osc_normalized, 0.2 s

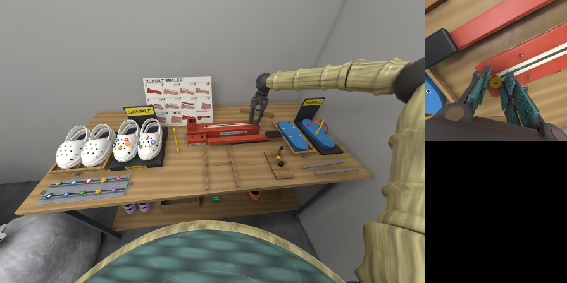R 855 -200 85, 0 0 -100, 53 85 0, 30. Base. Camera 131 5 609, 70 5 -71, 7 -100 0

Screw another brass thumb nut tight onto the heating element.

[0.001, -0.003, 0.000, -0.007, -0.008, 0.617, 0.47, 0.000, 0.000, 0.000]
